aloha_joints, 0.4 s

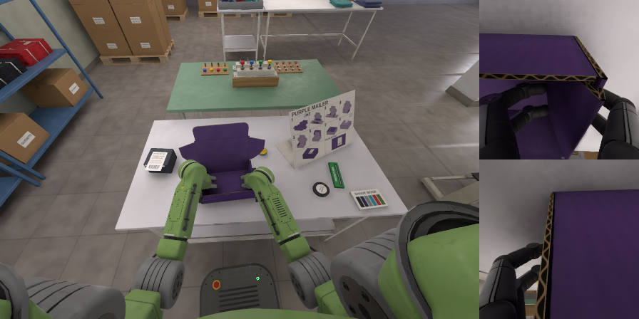R joints -13 -34 65 63 15 -77 -54, 527 -121 16, 50 1 -87, 0 100 0, 5, tips 19 -11 129, 18 10 129, -18 10 128, -18 -11 129. L joints -13 -23 61 62 26 -98 -47, 520 111 24, 31 0 -95, 0 100 0, 33, tips 18 25 129, 18 -24 128, -18 -22 128, -18 24 129. Torso joints 708. Base. Head -7 53. Camera 104 -9 766, 60 -7 -80, -12 -99 0
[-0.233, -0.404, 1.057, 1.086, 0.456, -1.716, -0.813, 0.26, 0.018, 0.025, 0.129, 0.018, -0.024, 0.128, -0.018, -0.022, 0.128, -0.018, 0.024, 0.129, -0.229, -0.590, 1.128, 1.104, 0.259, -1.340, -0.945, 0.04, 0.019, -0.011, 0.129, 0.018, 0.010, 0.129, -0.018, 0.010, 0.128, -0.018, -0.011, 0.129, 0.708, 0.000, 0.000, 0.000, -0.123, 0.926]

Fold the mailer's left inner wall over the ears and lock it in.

[-0.243, -0.522, 0.982, 1.249, 0.285, -1.431, -0.903, 0.09, 0.018, 0.019, 0.128, 0.018, -0.015, 0.126, -0.018, -0.016, 0.127, -0.018, 0.014, 0.127, -0.232, -0.601, 1.108, 1.114, 0.233, -1.295, -0.954, 0.00, 0.019, -0.008, 0.127, 0.018, 0.005, 0.126, -0.018, 0.006, 0.126, -0.018, -0.005, 0.126, 0.707, 0.000, 0.000, 0.000, -0.123, 0.926]
